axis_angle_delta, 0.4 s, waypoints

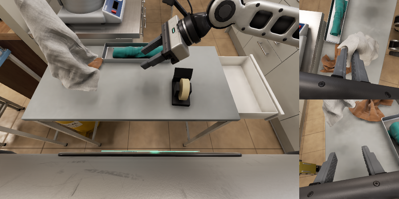R 392 12 982, 0 79 -62, 100 0 0, 50. L 387 259 1155, 31 -42 -85, -94 -1 -34, 11. Base. Head 0 62. Camera 104 0 1253, 47 0 -88, 0 -100 0

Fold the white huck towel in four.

right position: 0.0 -0.1 0.0; rotation: -0.41 0.86 -0.29 0.1
left position: 0.0 -0.3 0.1; rotation: -0.14 -0.35 -0.93 0.7; gripper: 0.6
head: 0.1 -0.1
